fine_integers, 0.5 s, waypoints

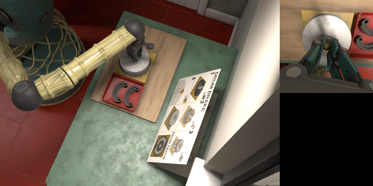R 697 38 129, 0 1 -100, -5 -100 -1, 15. Camera 1115 -612 1766, -17 29 -94, 85 53 1
69704,3789,12853,-31353,710,-28,1508

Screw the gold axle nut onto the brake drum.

69720,3759,12723,-26846,16243,69,12
